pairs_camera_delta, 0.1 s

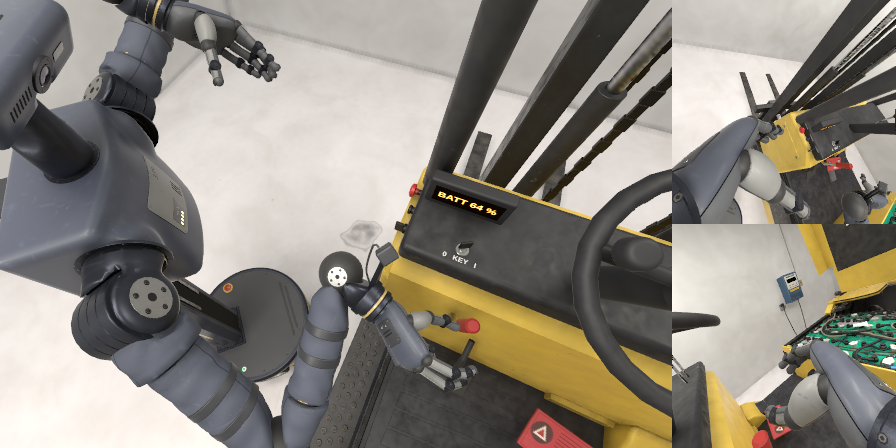R 196 198 502, 92 23 32, 3 77 -64, 55, tips 15 12 124, 24 82 125, 6 82 125, -10 40 67, -21 39 59. L -149 -254 525, 55 83 9, -61 47 -64, 96, tips 15 12 123, 21 -106 124, 4 -106 125, -13 -107 122, -28 -104 102. Camera 1766, -4 -46 -89

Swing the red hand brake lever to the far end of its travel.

R: position x=+2 y=-6 z=+43 rotation rx=+6.0 ry=-4.4 rz=+3.7 grip=-1 thumb thumb_x=+0 thumb_y=+0 thumb_z=+0 index index_x=+0 index_y=+0 index_z=+0 middle middle_x=+0 middle_y=+0 middle_z=+0 ring ring_x=+0 ring_y=+0 ring_z=-1 little little_x=+0 little_y=+0 little_z=+0 | L: position x=-1 y=+0 z=-1 rotation rx=+0.0 ry=+0.1 rz=+0.0
